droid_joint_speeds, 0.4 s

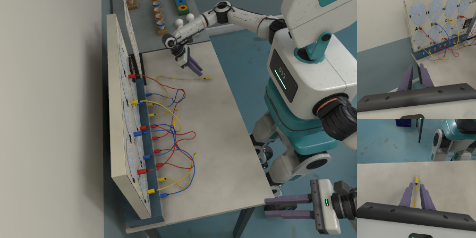R joints 81 59 -95 74 -74 109 -152, 365 -410 60, -56 13 -82, 22 97 0, 24. L joints 117 130 -86 130 -68 63 -19, 354 432 306, 81 -30 -50, -34 -94 0, 24. Torso joints 342. Base. Camera 597 626 1087, -5 -59 -81, -98 18 -8

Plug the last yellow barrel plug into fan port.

[-0.03, 0.02, 0.00, 0.05, -0.01, -0.03, -0.01, 0.81, 0.00, 0.00, 0.00, 0.00, 0.00, 0.00, 0.00, 0.81, 0.000, 0.000, 0.000, 0.000]
